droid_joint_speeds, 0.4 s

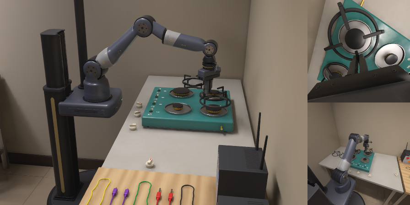R joints 7 55 46 0 80 38, 662 -75 999, 0 0 -100, -70 -71 0, 8. Torso joints 522. Base. Camera 634 -1807 1650, -13 91 -38, 99 14 0

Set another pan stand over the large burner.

[-0.02, 0.00, 0.15, 0.00, -0.15, 0.03, 1.00, 0.000, 0.000, 0.000, 0.000]
